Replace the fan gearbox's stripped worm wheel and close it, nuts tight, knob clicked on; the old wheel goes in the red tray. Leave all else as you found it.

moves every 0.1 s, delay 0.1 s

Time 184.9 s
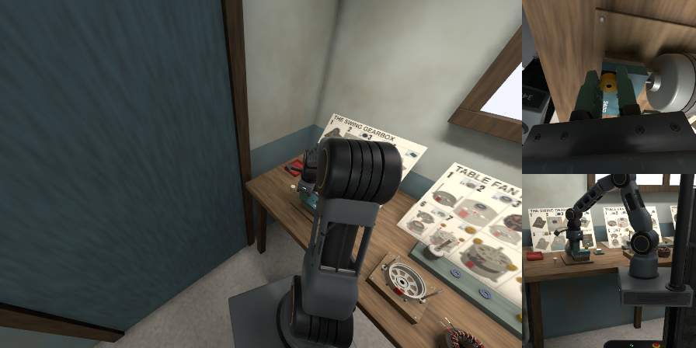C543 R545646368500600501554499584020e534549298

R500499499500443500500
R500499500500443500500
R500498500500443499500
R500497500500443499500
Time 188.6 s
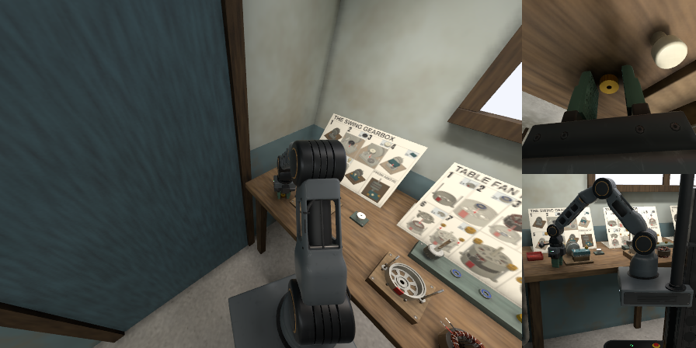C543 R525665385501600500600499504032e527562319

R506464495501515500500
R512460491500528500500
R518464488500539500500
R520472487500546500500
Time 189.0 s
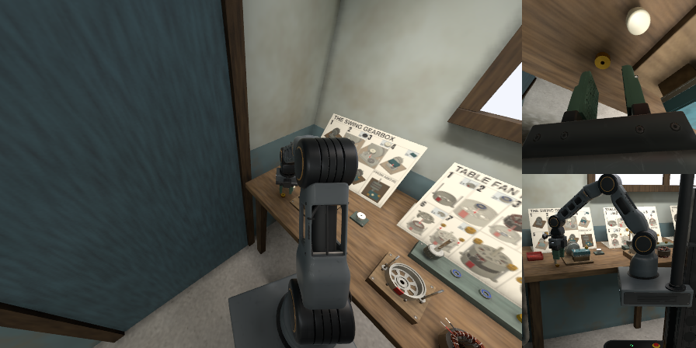C543 R527651383501600501599499483032e529556312

R522480485500550500500
R522485485500551501500
R522489485500551501500
R522491485500550500500
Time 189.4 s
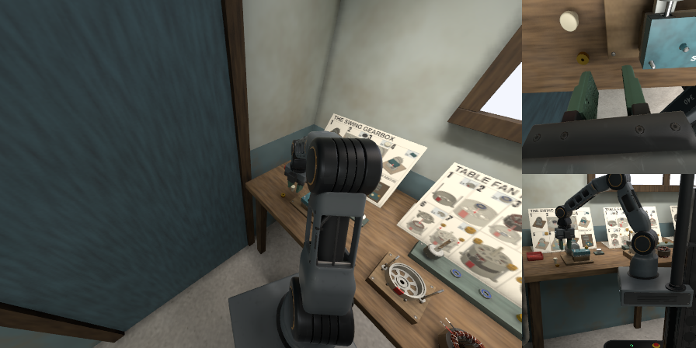C543 R536642377500600501563500423032e532551303

R522493485500550500500
R522495486500551500500
R522497485499551500500
R522498485499550500500
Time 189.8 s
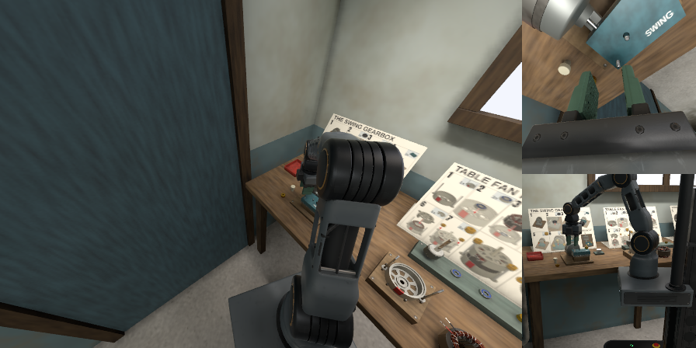C543 R546639371500600501494501400032e534548297

R522499485500550500500
R522501485500550500500
R522503485500551500500
R522505486500550499500
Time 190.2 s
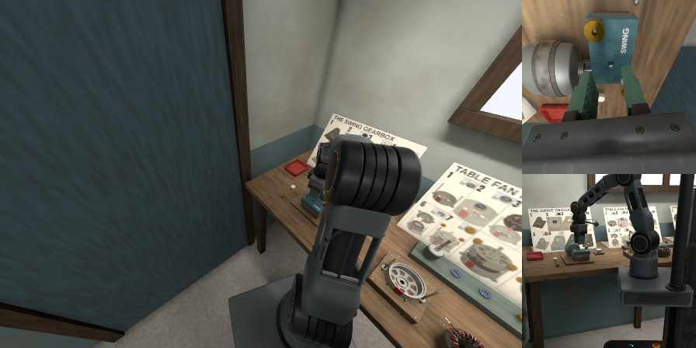C543 R555639364499600501428500431032e536547293

R519509487499543500500
R515514490500534500500
R508517495500520500500
R503516498500507499468
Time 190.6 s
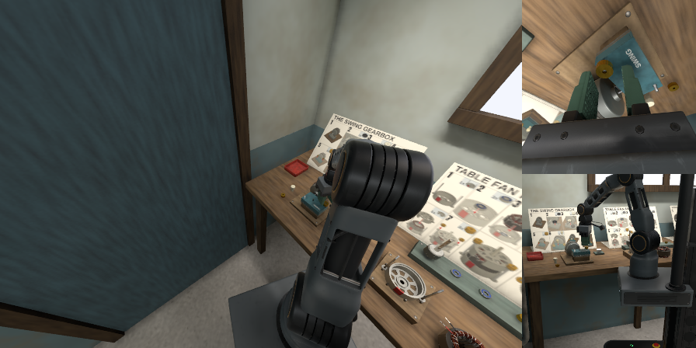C543 R564642359499600501401500487032e539547292

R500510500
R500504500
hold
hold
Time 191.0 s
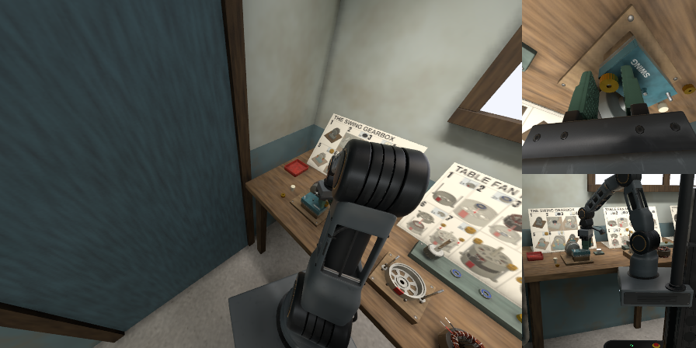C543 R564647359500600501400500493026e540548294

hold
hold
hold
R500500500500477500500
R500500500500454500500
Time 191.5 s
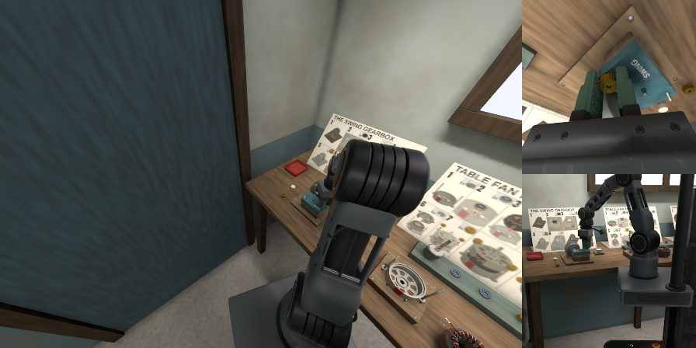C543 R564647358500600501400500493020e540548294

R500500500500444500500
R500500500500444500500
R500500500500443500500
R500499500500443500500
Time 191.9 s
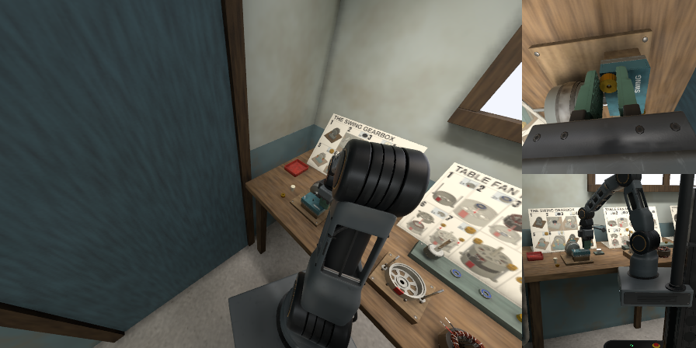C543 R564647359500600501431501428020e540548294

R500500500500443500500
R500500500500444499500
R500500500500444499500
R500499500500444500500
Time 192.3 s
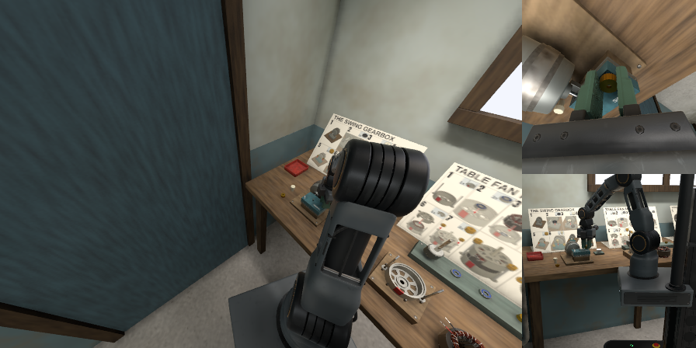C543 R564647359500600500507500400020e540548294

R500500500500443500500
R500500500500443500500
R500500500500443500500
R500500500500444500500
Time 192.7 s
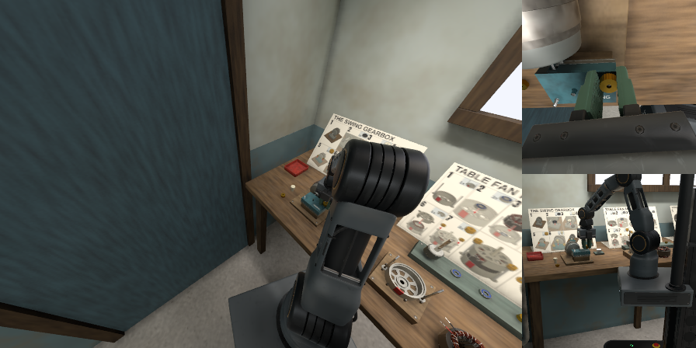C543 R564647359501600501579500438020e540548294

R500500500500444500500
R500500500500443499500
R500500500500443499500
R500500500500443499500
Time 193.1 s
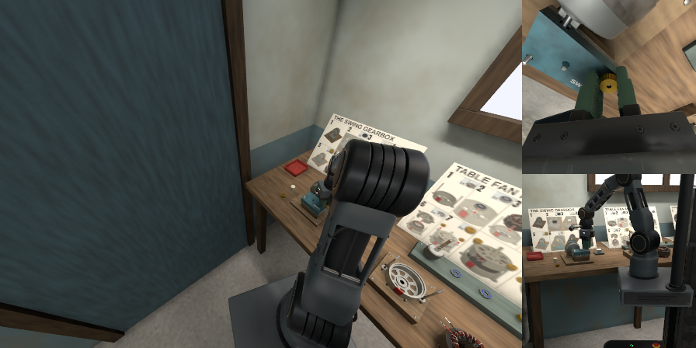C543 R564647359500600501600499506020e540548294

R500500500500443499500
R500500500500444499500
R500500500500444499500
R500499500500443500500
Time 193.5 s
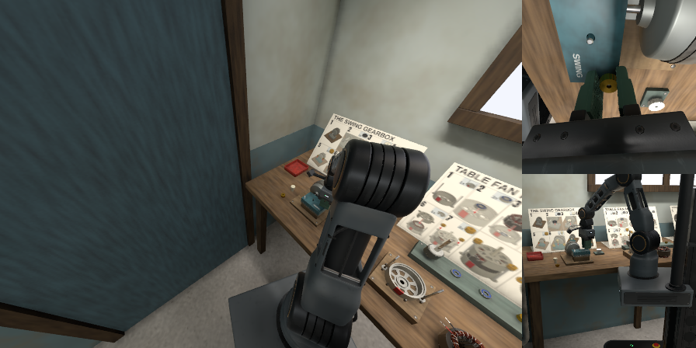C543 R564647359500600501554499584020e539548294

R500500500500443500500
R500500500500444500500
R500500500500443500500
R500499500500447500510
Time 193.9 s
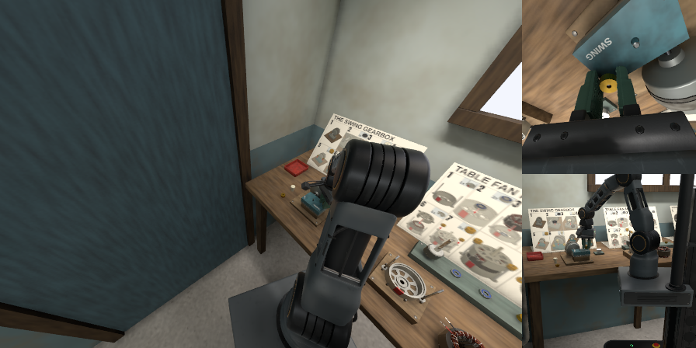C543 R564647359500600501475499597020e540548294

R500500500500466500509
hold
hold
hold
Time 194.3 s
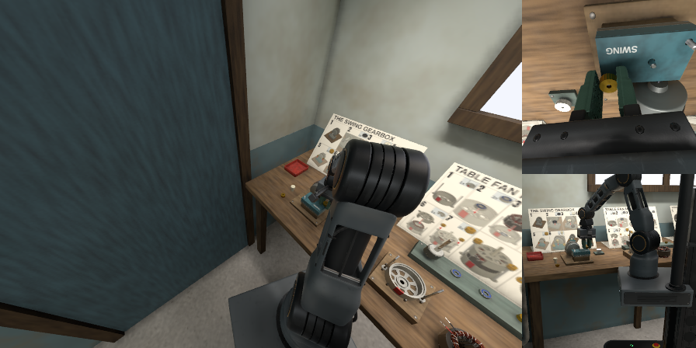C543 R564647359500600501431499572025e540548294

hold
R500500500500504500500
R500499500500523500500
R500499500500544500500
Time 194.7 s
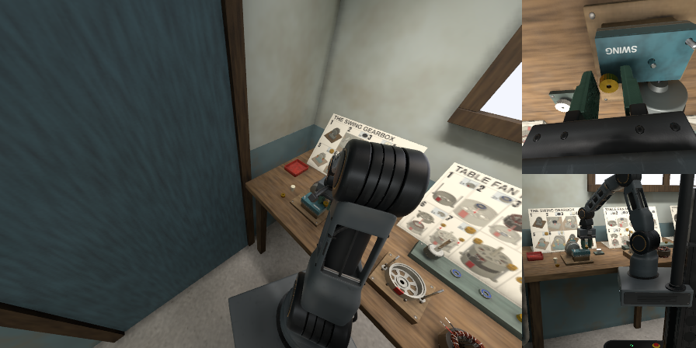C543 R564647359500600501432499574029e540548294

R500500500500554500500
R500501500500556500500
R500500500500557500500
R500500500500557500500
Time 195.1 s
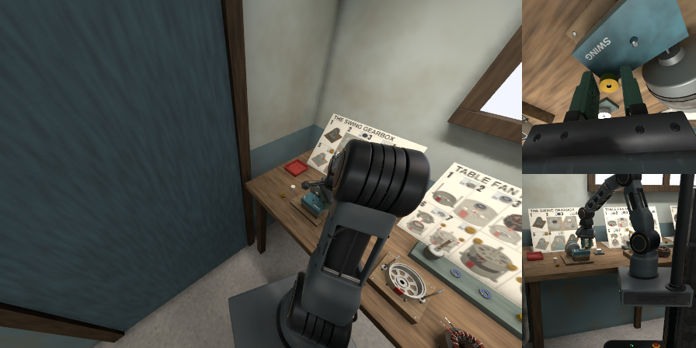C543 R564647359500600501497499600029e540548294

R500500500500556500500
R500500500500556500500
R500500500500557500500
R500500500500557500500
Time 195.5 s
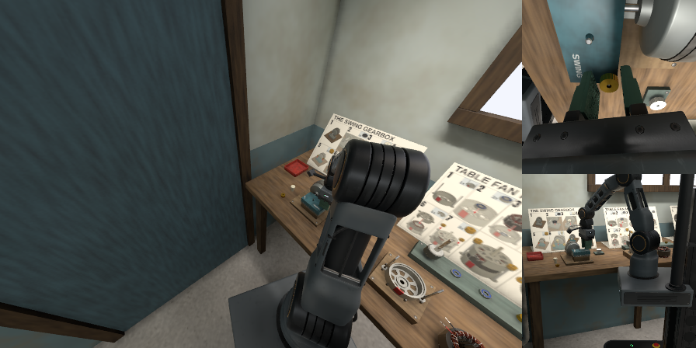C543 R564647358501600501572499569029e539548294

R500500500500556500500
R500500500500557500500
R500500500500557500500
R500500500500556500500
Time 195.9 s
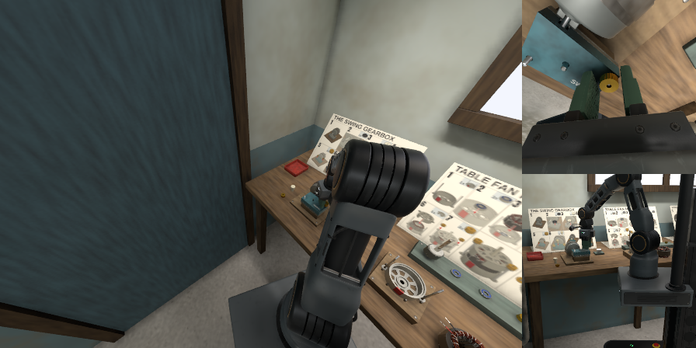C543 R564647358501600501600499504029e539548294

R500500500500556500500
R500500500500557501500
R500500500500557501500
R500500500500556500500
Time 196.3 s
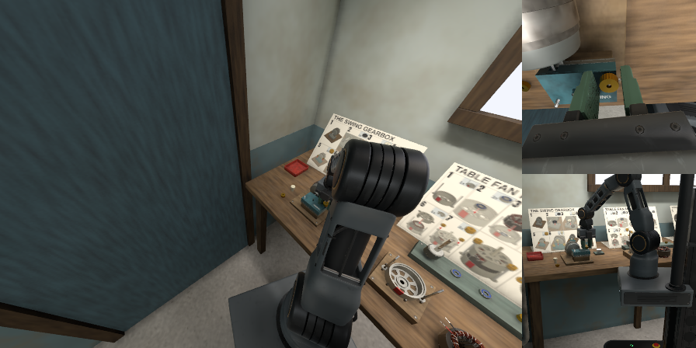C543 R564647359501600500562500421029e540548294

R500500500500556500500
R500500500500556500500
R500499500500557500500
R500499500500557500500
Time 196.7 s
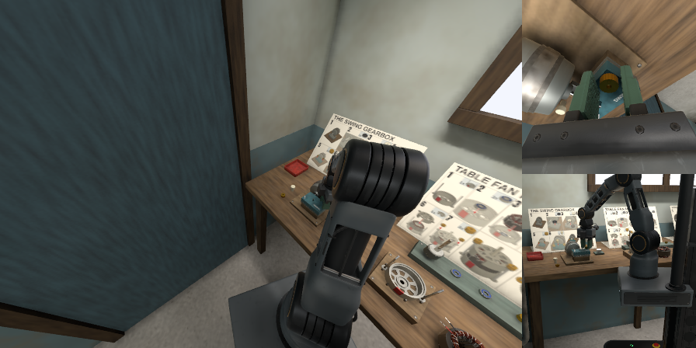C543 R564647359500600500494500400029e540548294

R500500500500556500500
R500500500500556500500
R500500500500557500500
R500500500500553500500
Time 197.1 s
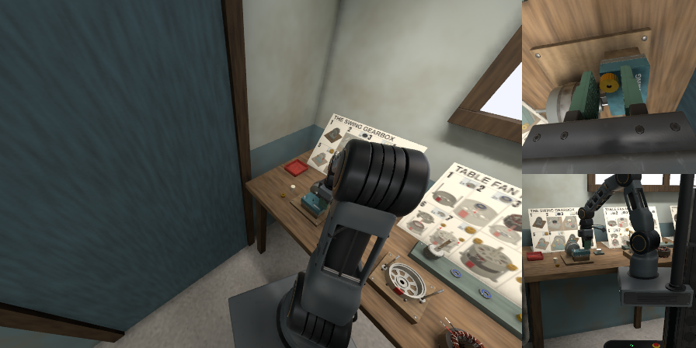C543 R564647359500600500416500446029e540548294

R500500500500533500500
R500500500500512500500
hold
R500500500500500500471
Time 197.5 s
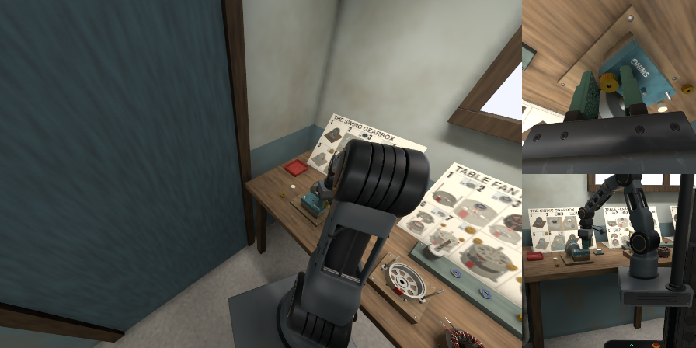C543 R564647359500600501400500493029e540548294

hold
hold
hold
hold
hold
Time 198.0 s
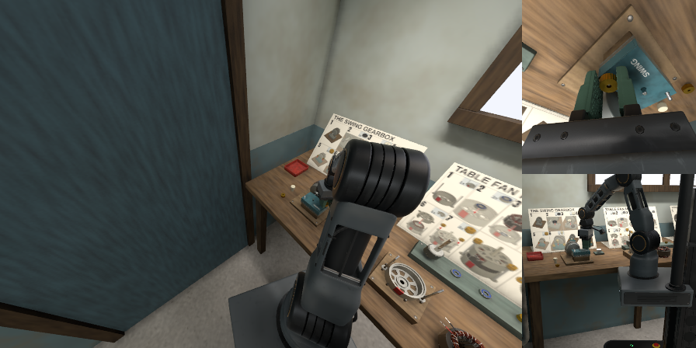C543 R564647359500600501400500493020e540548294

hold
hold
R500500500500477500500
R500500500500454500500
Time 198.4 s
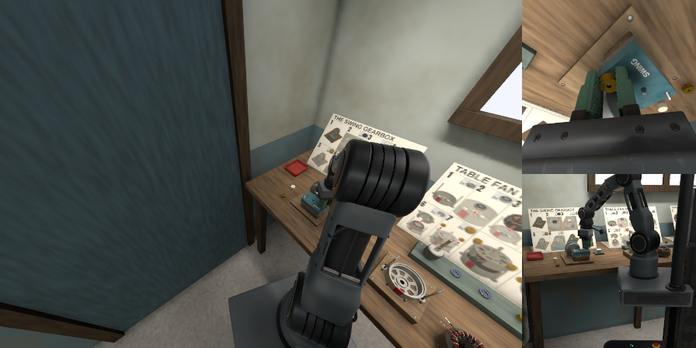C543 R564647359500600501401500490020e540548294

R500500500500444500500
R500500500500444500500
R500500500500444500500
R500500500500443500500
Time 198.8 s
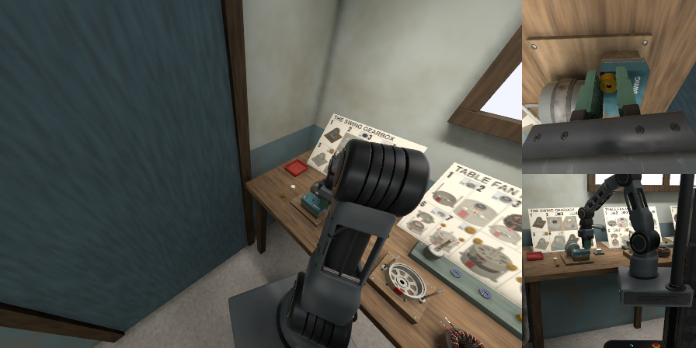C543 R564647359500600500439500421019e540548294

R500500500500443500500
R500500500500443500500
R500500500500443500500
R500500500500444500500
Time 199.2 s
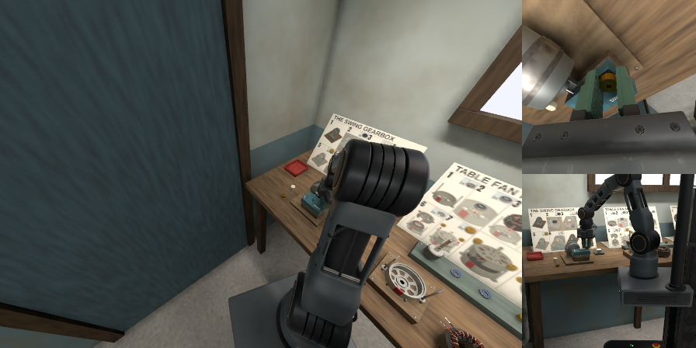C543 R564647359500600500518500402019e540548294

R500500500500444500500
R500500500500444500500
R500500500500443500500
R500500500500443500500
